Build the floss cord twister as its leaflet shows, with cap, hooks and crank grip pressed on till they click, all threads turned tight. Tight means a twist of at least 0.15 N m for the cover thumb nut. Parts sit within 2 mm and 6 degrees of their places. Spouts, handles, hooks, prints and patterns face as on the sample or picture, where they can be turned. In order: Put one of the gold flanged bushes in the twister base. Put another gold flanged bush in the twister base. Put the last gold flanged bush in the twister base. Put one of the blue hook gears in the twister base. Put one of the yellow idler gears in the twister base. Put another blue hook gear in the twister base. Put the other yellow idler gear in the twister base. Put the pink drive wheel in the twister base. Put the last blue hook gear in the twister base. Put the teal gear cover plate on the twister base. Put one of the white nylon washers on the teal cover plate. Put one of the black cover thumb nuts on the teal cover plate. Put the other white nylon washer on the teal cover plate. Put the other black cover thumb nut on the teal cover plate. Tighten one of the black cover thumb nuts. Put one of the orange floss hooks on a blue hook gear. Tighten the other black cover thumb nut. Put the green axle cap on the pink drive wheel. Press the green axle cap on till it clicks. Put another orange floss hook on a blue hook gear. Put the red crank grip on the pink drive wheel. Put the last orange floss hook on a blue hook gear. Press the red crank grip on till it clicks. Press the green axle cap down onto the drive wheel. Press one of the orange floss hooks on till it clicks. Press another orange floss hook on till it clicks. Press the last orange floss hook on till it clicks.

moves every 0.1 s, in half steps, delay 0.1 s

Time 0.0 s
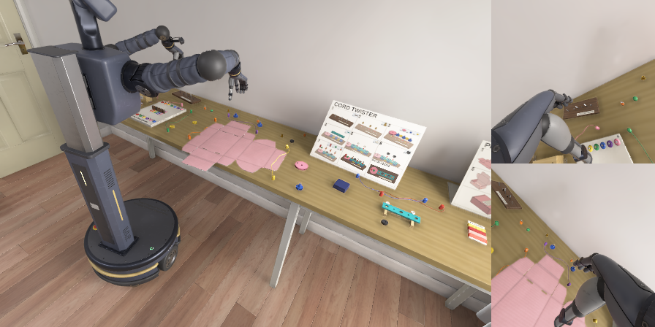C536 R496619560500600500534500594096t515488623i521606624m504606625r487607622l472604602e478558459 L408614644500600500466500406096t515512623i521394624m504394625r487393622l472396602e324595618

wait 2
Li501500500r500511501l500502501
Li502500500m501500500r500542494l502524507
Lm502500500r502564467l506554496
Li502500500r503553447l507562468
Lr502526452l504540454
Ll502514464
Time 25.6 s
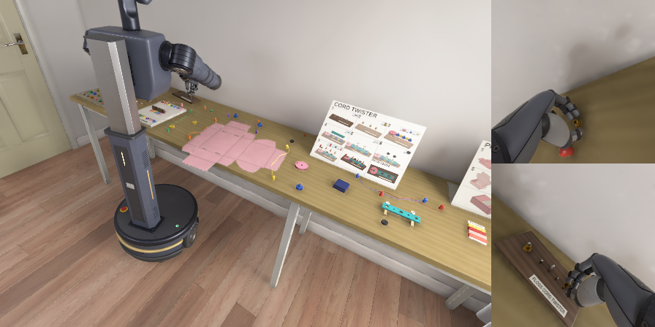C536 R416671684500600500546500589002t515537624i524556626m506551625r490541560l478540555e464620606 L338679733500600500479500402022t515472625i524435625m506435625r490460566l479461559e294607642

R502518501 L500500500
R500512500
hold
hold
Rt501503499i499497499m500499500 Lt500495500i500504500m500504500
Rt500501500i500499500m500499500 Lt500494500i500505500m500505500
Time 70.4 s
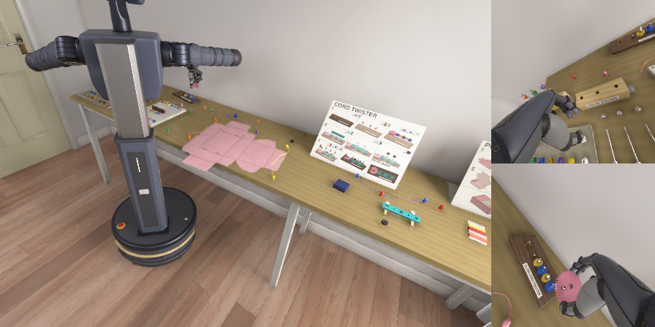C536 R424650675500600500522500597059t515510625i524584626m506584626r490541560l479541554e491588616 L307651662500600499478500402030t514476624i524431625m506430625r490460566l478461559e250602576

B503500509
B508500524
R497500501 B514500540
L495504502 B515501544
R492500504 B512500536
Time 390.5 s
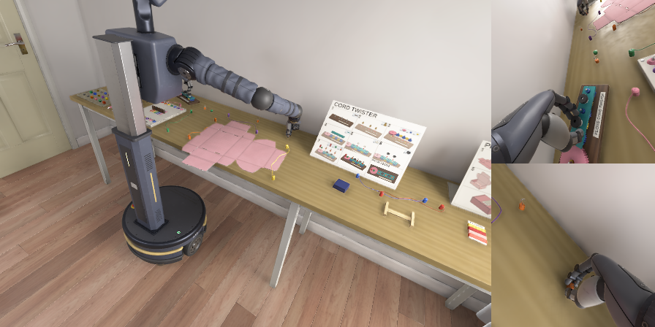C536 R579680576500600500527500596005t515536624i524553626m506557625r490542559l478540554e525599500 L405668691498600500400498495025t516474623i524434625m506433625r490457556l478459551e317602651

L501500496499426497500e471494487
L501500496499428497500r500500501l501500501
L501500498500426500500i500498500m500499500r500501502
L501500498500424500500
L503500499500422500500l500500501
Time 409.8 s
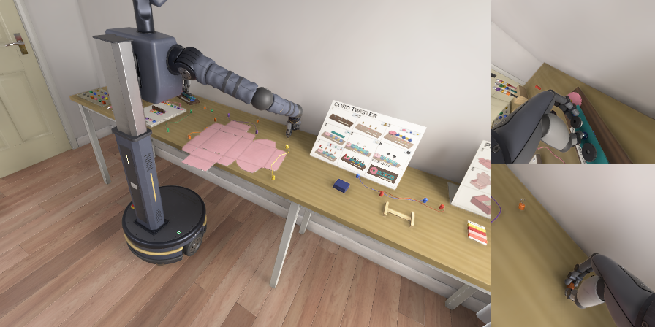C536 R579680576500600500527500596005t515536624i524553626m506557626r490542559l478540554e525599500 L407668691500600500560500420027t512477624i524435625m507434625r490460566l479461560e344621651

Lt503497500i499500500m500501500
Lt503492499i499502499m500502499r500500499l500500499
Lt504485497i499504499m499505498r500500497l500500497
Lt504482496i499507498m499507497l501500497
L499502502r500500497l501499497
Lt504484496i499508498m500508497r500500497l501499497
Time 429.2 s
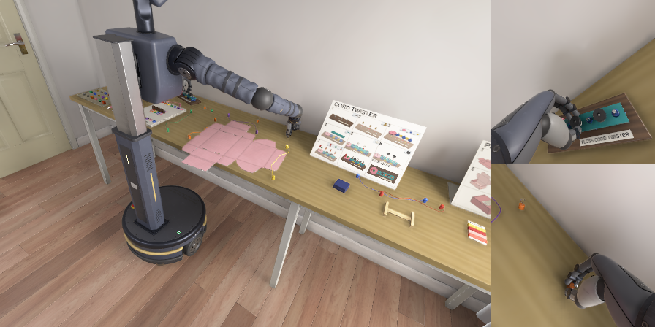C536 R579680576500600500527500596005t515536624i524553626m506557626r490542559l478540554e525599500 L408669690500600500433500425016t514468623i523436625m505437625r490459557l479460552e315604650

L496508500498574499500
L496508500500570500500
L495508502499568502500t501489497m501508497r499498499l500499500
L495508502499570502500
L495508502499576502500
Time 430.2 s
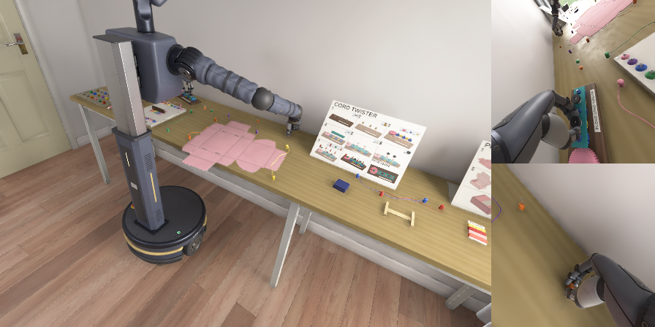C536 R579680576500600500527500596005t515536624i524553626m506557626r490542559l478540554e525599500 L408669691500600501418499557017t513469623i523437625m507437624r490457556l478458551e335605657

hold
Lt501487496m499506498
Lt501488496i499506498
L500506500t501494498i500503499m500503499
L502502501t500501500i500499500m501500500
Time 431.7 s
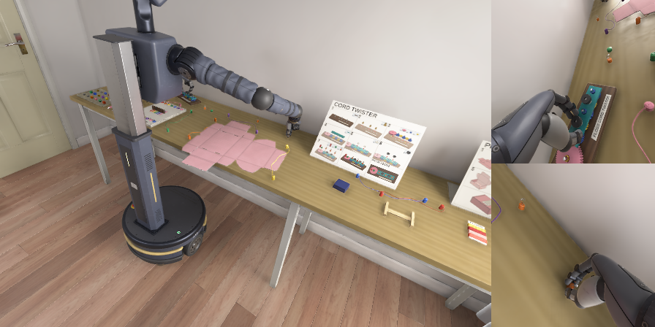C536 R579680576500600500527500596005t515536624i524553626m506557626r490542559l478540554e525599500 L407668691499600500403499477028t514475624i524432625m507431625r490459559l478459554e315600651

L501500496500430500500t501501500r500500504l501501503
L503500499500426500500r500500504l501501503
L503500499500424500500m500499500r500500504l500500502
L504498501500414500500r500500502
L504500501502400501500r500500502l500500501
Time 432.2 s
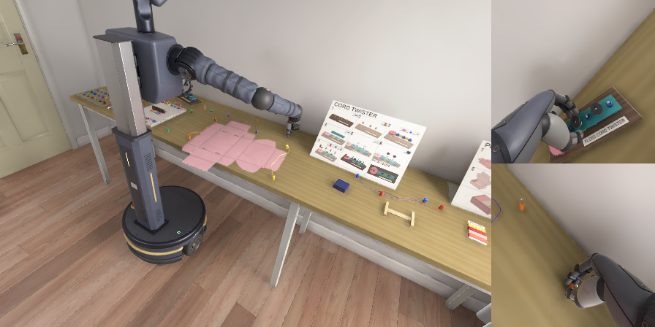C536 R579680576500600500527500596005t515536624i524553626m506557626r490542559l478540554e525599500 L408668690499600499437499422030t515476624i524431625m507430625r490460565l479461558e317606650

L504500501502388501500
L504500500502384501500
L504502501500384500500i500499501
L500506504500386500500e606544501
L499506504499410502500
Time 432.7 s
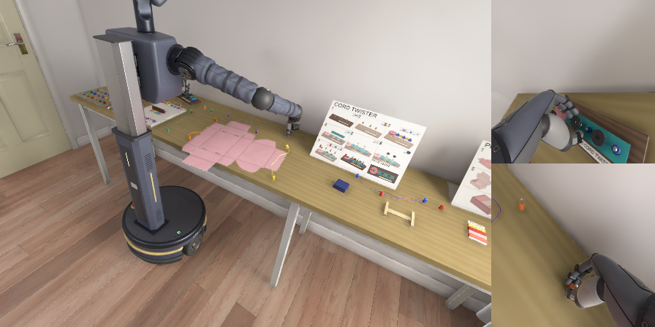C536 R579680576500600500527500596005t515536624i524553626m506557626r490542559l478540554e525599500 L409668690502600500533499406030t515476624i524430625m507430625r490460566l479461559e339619651

L499504502499454504500m500500501
hold
Lt503500501
hold
Lt504500501
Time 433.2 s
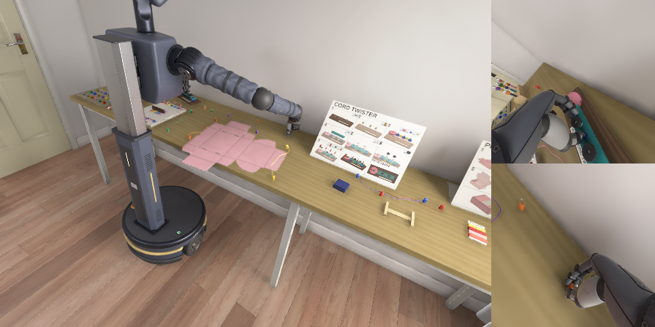C536 R579680576500600500527500596005t515536624i524553626m506557626r490542559l478540554e525599500 L408668690500600500560500420031t513476624i524430626m507431626r490460566l479461559e345621651

hold
hold
L502502501t503494500i500506500m500506500
L504502501t502494500
Lt502493500i500507500m500506500
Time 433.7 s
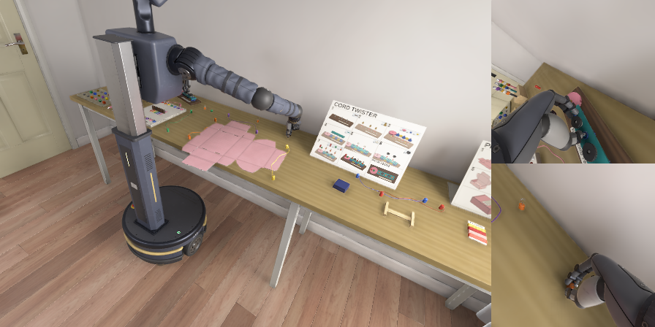C536 R579680576500600500527500596005t515536624i524553626m506557626r490542559l478540554e525599500 L409668690500600500560500420027t513475625i524432626m507433626r490460566l479461559e345621651

L501504503500508500500t503496499i500502499m500502499
L503508499500546500500t503493498i499503499m499503498r500500499l500500499
L502510494500588500500t502489496i499505498m499505497r500500497l501500497e418472502
L498508495500610500500t501494498i499503499m500504498e397458500
L497506497498614499500t500494498i500504498r500500497e397452496
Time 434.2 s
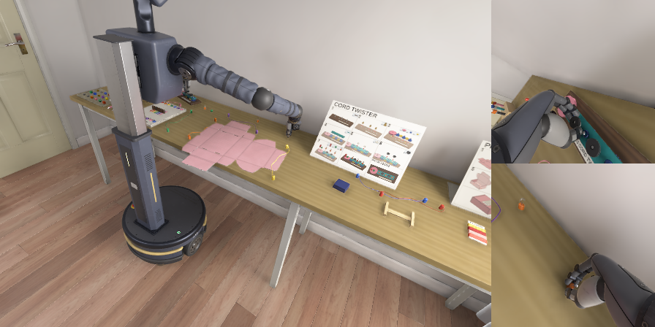C536 R579680576500600500527500596005t515536624i524553626m506557626r490542559l478540554e525599501 L409669690500600500522500402017t515468623i523436625m506435625r490460564l479461558e332616651

L497504497498616499500t499492498i499505498m500506498r500500497l501499498
L496504499498614499500t499490497i499506498l501500498
L496504499498600499500t500489497m500507498r500500497l500500498e449446500
L496504499498584499500t500488497i499507499r500500497l500500498
L496504500498576499500l500500498
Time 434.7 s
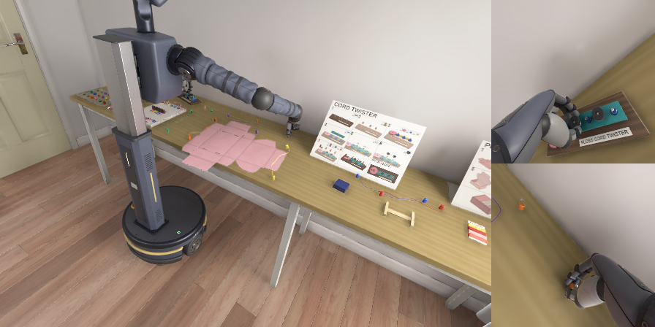C536 R579680576500600500527500596005t515536624i524553626m506557626r490542559l478540554e525599500 L408670690499600500431499428017t514468623i523437624m506436624r490460560l479461554e316603650

L497504501498572499500i499507498r500499497l500499498
L497504503498568499500l500499498
L497506503500568500500
L497506503500570500500
L498504506498574499500t499488496r499499499l500499499
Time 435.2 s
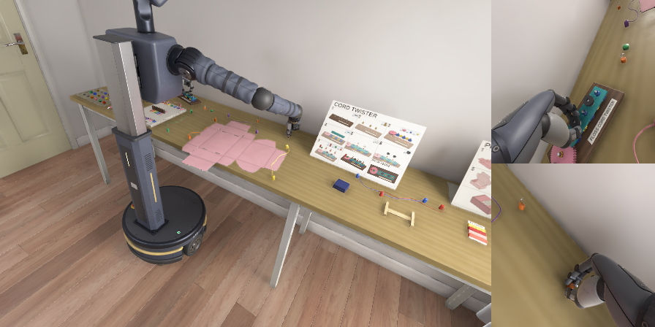C536 R579680576500600500527500596005t515536624i524553626m506557626r490542559l478540554e525599500 L408670690499600501401499484016t515468624i523437625m506436624r490459557l479459552e318600653

L499504504498580499500e552532511
L501504503498590499500
L504504501497602501500t497488496r500498500
L504502500498580499500
L504502500498538499500
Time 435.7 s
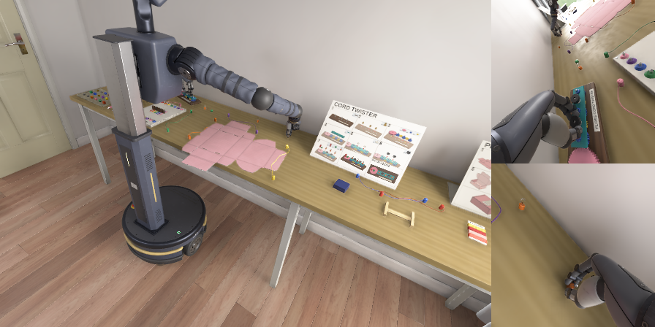C536 R579680576500600500527500596005t515536624i524553626m506557626r490542559l478540554e525599500 L408670691500600500419500558017t516469624i523437625m506438624r490457556l478458551e336606657

Lt495487495m500503499
L501502498
Lt494488496i500506498
Lt497495499i500503500m500501500
Lt500500501i500499500m501500500
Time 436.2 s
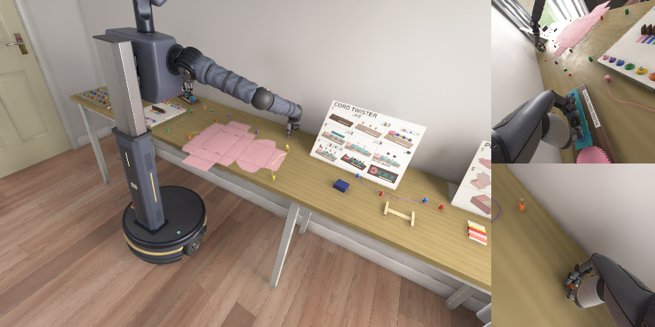C536 R579680576500600500527500596005t515536624i524553626m506557626r490542559l478540554e525599501 L408670691500600500424500565017t516469623i524437625m506438624r490457556l478458551e337606657

L500496500t500502500i499498500m500498500
L500488500t500503500i500497500m500497500
L500488500500470500500t500503500i500496500m500496500
L497492501502428501500t500502500i500498500
L494498498500408500500t500502500
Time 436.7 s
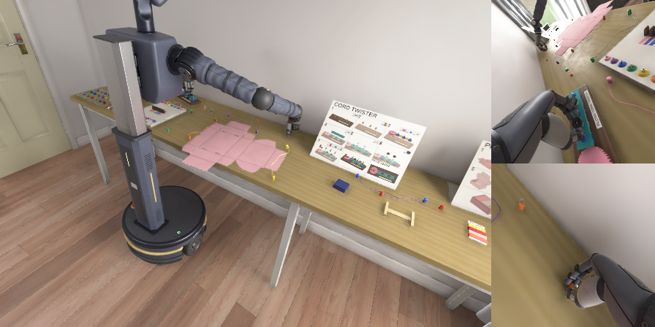C536 R580680576500600500527500596005t515536624i524553626m506557626r490542559l478540554e525599500 L409668691499600500415499553024t517473624i523433625m506434624r490457556l478458551e330605655

L497498497498408499500t499502500i500499500m500498500r500500503l500501501
L499500497500412500500r500502506l500502505e440478482
L501502498500420500500i500498501m500498501r500504505l500501504
L501498496501426498500t499501500r500502505l501501506e470500484
L502500494499426497500m500499501r500500502e481532478
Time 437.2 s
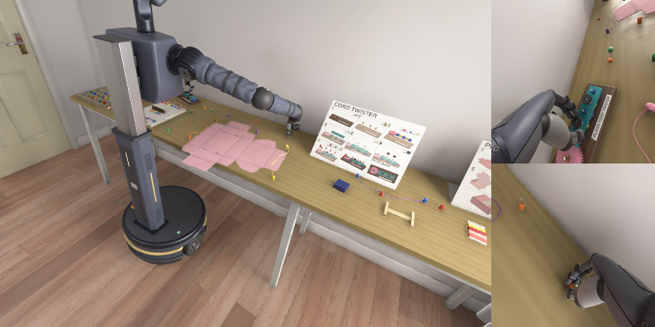C536 R579680576500600500527500596005t515536624i524553626m506557626r490542559l478540554e525599500 L408668691499600500403499477029t516475624i523431625m506431625r490459562l478460555e315602651

L503500497501422498500r500500502l501501504e493556472
L502500501500418500500r500500502l500500502e509568471
L503502503500408500500r500500502
L502508505500402500500r500500502l500500501
L503506503502428501500
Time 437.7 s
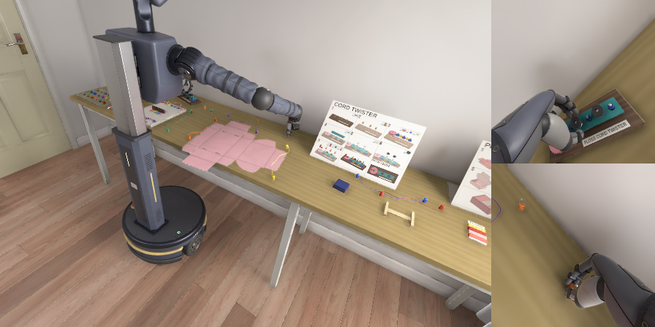C536 R579680576500600500527500596005t515536624i524553626m506557626r490542559l478540554e525599500 L409668690500600499446499416030t515476624i523431626m506431625r490459565l478461559e319618645

hold
hold
hold
L500500500500500500500
hold
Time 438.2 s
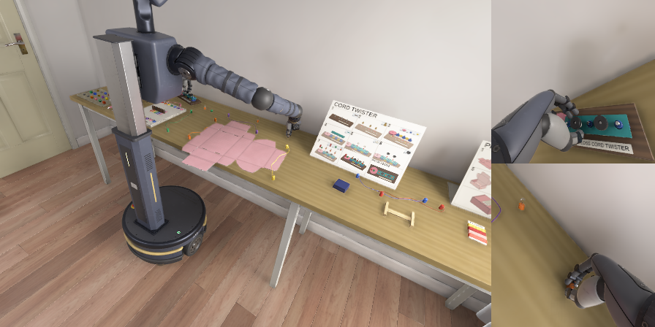C536 R579680576500600500527500596005t515536624i524553626m506557626r490542559l478540554e525599500 L409669690500600500466500406030t515476624i523431626m506431625r490460566l479461560e322620645

L500500500t500494500i500506500m500505500
Lt500491500
Lt500496500i500507500m500505500
Lt500496500i500506500m500505500
L500500500t500498499i500503499m500502499
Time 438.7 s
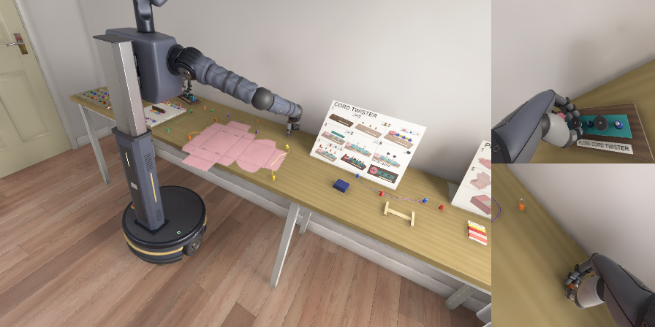C536 R579680576500600500527500596005t515536624i524553626m506557626r490542559l478540554e525599500 L409669690500600500466500406020t515471624i523437626m506435626r490460566l479461560e322620644

Lt501485496i499507497m500507497r500500498l500500498
Lt502474490i498512495m499511494r500500497l501500497
Lt503470488i498514495m499514494
L500502500500510500500r500500497l501499497
L498506499500538500500i498514495m500514494r500500497
L496508499500562500500l500500498
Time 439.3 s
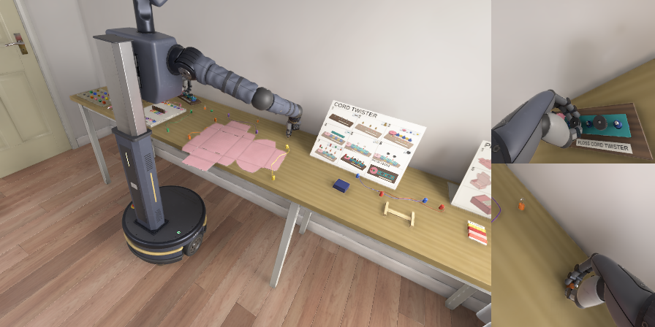C536 R579680576500600500527500596005t515536624i524553626m506557626r490542559l478540554e525599500 L409669690500600500460500408014t517468624i524440625m505437625r490460562l479460556e320618644

L496508499499572502500t500472488r500500497l500500498
L498510499499574502500
L500508500498574499500t497473489i497515495r500499497l500499498
L500506500498562499500t494474489l500499498
L499506502500536500500
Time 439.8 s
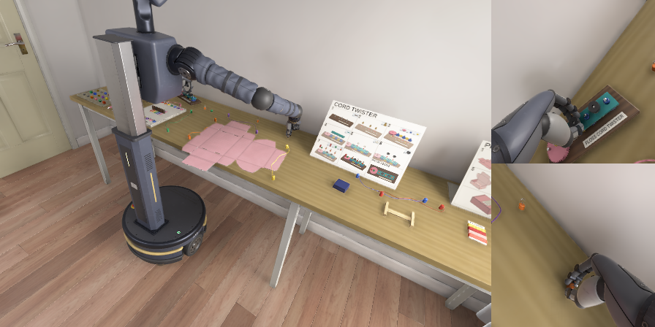C536 R579680576500600500527500596005t515536624i524553626m506557626r490542559l478540554e525599500 L409670690500600500413500450011t522466623i523440625m505438624r490459558l479460553e315610647

L499506504t492476490i498512495r500499498l500499498
Lt494479491i499505498m500515494
Lt499483493i500504499m499513495
Lt499485494i500503499m499512496r499499499
Lt498486495m499511496
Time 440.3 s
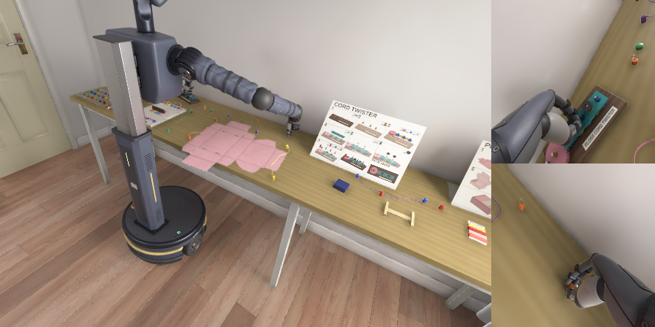C536 R579680576500600500527500596005t515536624i524553626m506557626r490542559l478540554e525599500 L409670691500600500409500459000t520459622i522449622m506438625r490458556l478459551e316610647

Lt498488495i500502499r499499500
L498500499t497497499i501495502m500505498r500500503l501501503
Lt496510502i502486503m500496500r500502508
Lt495516502i502482503m500493500r500502506l501502507
Lt494517502i502481503m500493500l500501504
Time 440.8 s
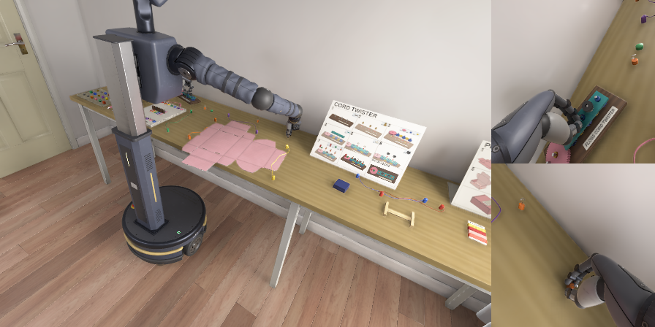C536 R579680576500600500527500596005t515536624i524553626m506557626r490542559l478540554e525599500 L408670691500600500409500459006t520463623i522446622m506436625r490459561l479460554e315610647

L503502499t495513501i501483502m500494500r500500502
Lt499504500i500495500m500498500r500500502l500500502
Lt500499500i500502500m500501500
L500498500t501497500i500505500r500500502
Lm500502500r500500502l501500501
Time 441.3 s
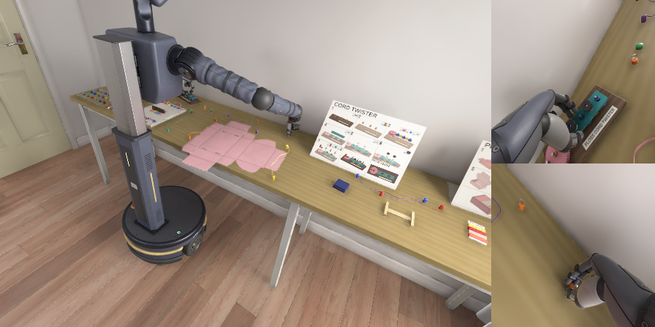C536 R579680576500600500527500596005t515536624i524553626m506557626r490542559l478540554e525599500 L409670690500600500409499459031t514476624i524429625m506430625r490460564l478461558e316610647

hold
hold
hold
L500496500
L500488500
L500480500
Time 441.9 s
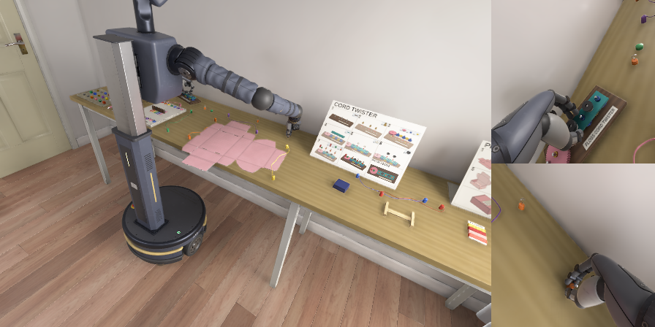C536 R579680576500600500527500596005t515536624i524553626m506557626r490542559l478540554e525599500 L409669691500600500409499459028t515475624i524432625m506432625r490460566l479461559e315610647

L500478500
L500478500
L500478500
L500480500
hold
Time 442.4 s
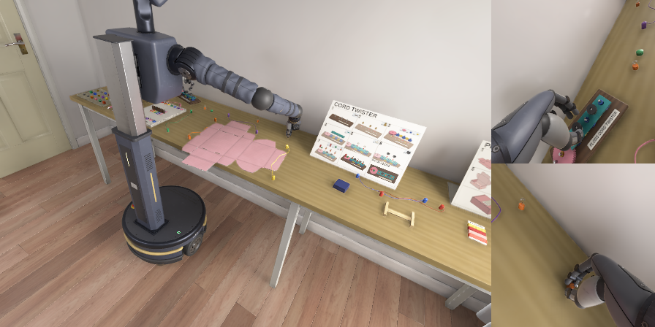C536 R579680576500600500527500596005t515536624i524553626m506557626r490542559l478540554e525599500 L409663691500600500409500459028t515475624i524432625m506432625r490460566l479461559e315608648

hold
L500500500
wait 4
L497500501
hold
hold
hold
